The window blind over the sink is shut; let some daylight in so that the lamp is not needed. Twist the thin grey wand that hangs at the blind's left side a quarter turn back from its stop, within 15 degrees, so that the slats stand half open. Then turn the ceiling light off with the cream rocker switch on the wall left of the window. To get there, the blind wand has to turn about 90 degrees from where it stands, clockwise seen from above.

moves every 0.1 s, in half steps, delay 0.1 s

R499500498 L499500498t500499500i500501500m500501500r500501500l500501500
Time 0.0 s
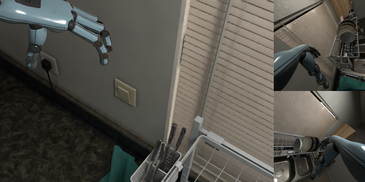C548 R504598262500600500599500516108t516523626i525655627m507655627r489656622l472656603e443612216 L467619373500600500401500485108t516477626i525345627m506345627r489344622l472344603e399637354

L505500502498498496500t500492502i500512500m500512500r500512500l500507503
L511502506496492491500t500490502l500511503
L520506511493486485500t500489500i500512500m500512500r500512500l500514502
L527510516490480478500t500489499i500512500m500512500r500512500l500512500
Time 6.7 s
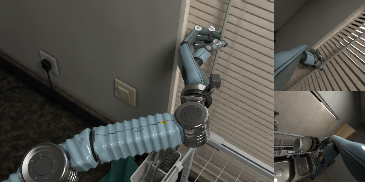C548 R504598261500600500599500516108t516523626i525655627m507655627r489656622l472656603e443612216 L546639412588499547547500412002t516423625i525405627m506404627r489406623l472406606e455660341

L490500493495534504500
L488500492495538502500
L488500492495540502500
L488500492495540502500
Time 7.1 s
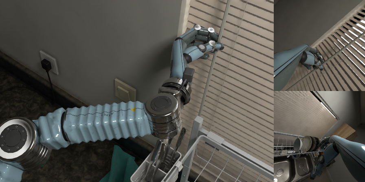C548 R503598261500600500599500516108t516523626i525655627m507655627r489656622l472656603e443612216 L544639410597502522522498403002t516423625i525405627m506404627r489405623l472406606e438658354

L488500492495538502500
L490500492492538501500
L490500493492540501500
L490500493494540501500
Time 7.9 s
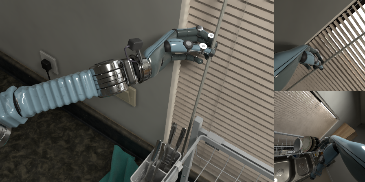C548 R503598261500600500599500516108t516523626i525655627m507655627r489656622l472656603e443612216 L540638404594503465466488407002t516423625i525405627m506404627r489405623l472406606e417659363

L495502494494536501500
L495500494491536500500e509522505
L497500493491538500500
L496500491493538499500
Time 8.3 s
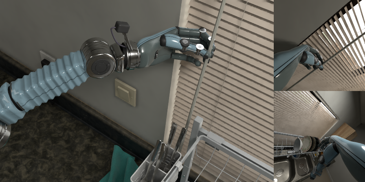C548 R504598261500600500599500516108t516523626i525655627m507655627r489656622l472656603e443612216 L538638401581500441442483421002t516423625i525405627m506404627r489405623l472406606e419663363

L497498488492538497500
L497498488492532497500
L498500490495524498500
L499500494497512499500
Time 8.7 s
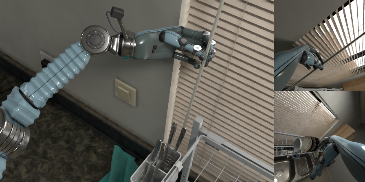C548 R504598262500600500599500516108t516523626i525655627m507655627r489656622l472656603e443612216 L536638399564495424424481437002t516423625i525405627m506404627r489405623l472406606e429665361

hold
hold
hold
L503502501503496501500
L504502505503492501500
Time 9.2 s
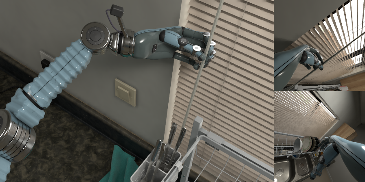C548 R503598262500600500599500516108t516523626i525655627m507655627r489656622l472656603e443612216 L536637399563494423423481438002t516423625i525405627m506404627r489405623l472406606e430665360

L505502506504488500500t501488497m500505498r500504498
L507502510506484499500
L506502508504486500500
L504502505502488499500
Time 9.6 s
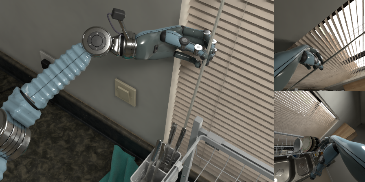C548 R503598261500600500599500516108t516523626i525655627m507655627r489656622l472656603e443612216 L538638401571497429430484430002t516423626i525405627m506404627r489405622l472406606e426666362

hold
hold
L502500499501500502500
hold
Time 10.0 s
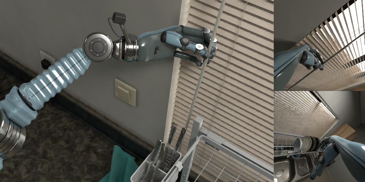C548 R503598261500600500599500516108t516523626i525655627m507655627r489656622l472656603e443612216 L538638402574497432433485428002t516423626i525405627m507404627r489405622l472406606e424666363

hold
L499500498500498500500t500493498i499507497m500504498r500503499
L500500500501496502500t500497499i500502499m500501499r500501500
L503500501501490502500t500501499i500499500m500499500r500499500l500499500
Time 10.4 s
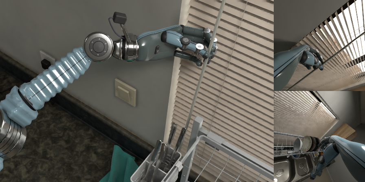C548 R503598261500600500599500516108t516523626i525655627m507655627r489656622l472656603e443612216 L538638402574498433433485427002t516423626i525405627m507405627r489405622l472406606e424665363

L504502500503484501500t500503499i500496500m500496500r500496500l500496500
L504502500503474503500t500504500i500495500m500495500r500495500l500494500
L504500500505468502500t500512502i501486500m500485500r500484500l500486501
L504498500507466501500t500510502i500487500r500488500l499483500
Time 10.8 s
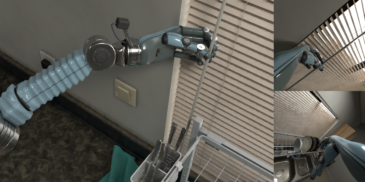C548 R503598262500600500599500516108t516523626i525655627m507655627r489656622l472656603e443612216 L540639403584501445446486417011t516427625i525400627m507400627r489400623l472401606e418662363

L505500502507466501500t500505501m500491500r500490500l501488500
L503498507506464499500t500498499i499497500m500498500l501493499
L500498509505464498500t500498498e508488494
L485498511506466499500t500500498
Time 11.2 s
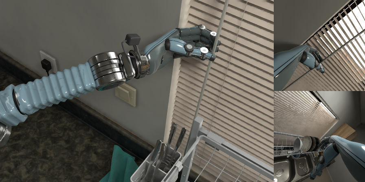C548 R504598261500600500599500516108t516523626i525655627m507655627r489656622l472656603e443612216 L541639405595504469469491405029t516434628i525389627m507389627r489388623l472386607e419658362

L466496511508468503500
L435502516511474510500
L411510522512482517500
L402522526512484521500
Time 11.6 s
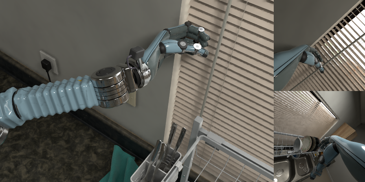C548 R504598261500600500599500516108t516523626i525655627m507655627r489656622l472656603e443612216 L532640409599510490491497400028t516433626i525389627m507389627r489388623l472385606e411658364

L404532526512484523500
L410542525515486524500
L417552524516486526500
L424562525514484527500
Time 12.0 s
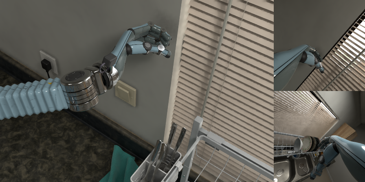C548 R503598262500600500599500516108t516523626i525655627m507655627r489656622l472656603e443612216 L513647415597524502501506400028t516433626i525389627m507389627r489388623l472385606e399660365

L428568526514484527500
L436574524513484525500
L443580524515484524500
L451586522516482526500
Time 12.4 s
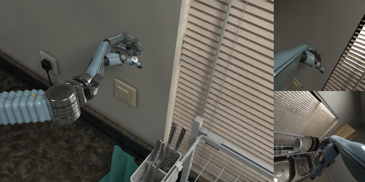C548 R503598261500600500599500516108t516523626i525655627m507655627r489656622l472656603e443612216 L496665422589542519512520403028t516433626i525389627m507389627r489388623l472385606e386663364

L457588521513482525500
L465592520513484525500
L470594520513484525500
L476596520512484523500
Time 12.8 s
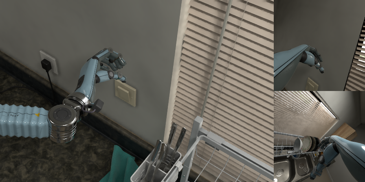C548 R503598261500600500599500516108t516523626i525655627m507655627r489656622l472656603e443612216 L487685427576554536519534408028t516433626i525389627m507389627r489388623l472385606e387664365

L480596520514484522500
L486598517515484524500
L492600517515484524500e566522510
L497600517515484524500e580528508
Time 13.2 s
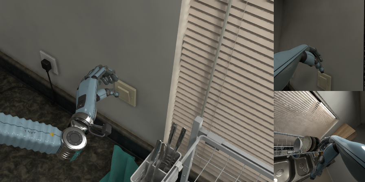C548 R503598261500600500599500516108t516523626i525655627m507655627r489656622l472656603e443612216 L482707432561561550522548415028t516433626i525389627m507389627r489388623l472385606e398668367

L501594517514484522500
L501584513512484521500
L504566509509488516500
L504544505505492511500
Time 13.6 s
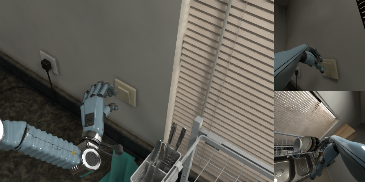C548 R504598262500600500599500516108t516523626i525655627m507655627r489656622l472656603e443612216 L482727436545564563523560423028t516433626i525389627m507389627r489388623l472385606e414677368

L502526504503494507500
L500512500
hold
hold
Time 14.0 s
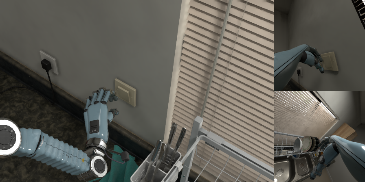C548 R504598262500600500599500516108t516523626i525655627m507655627r489656622l472656603e443612216 L482732437540564566523562425028t516433626i525389627m507389627r489388623l472385606e418679367

L500498500
hold
hold
L510498507
L518496516501500502500
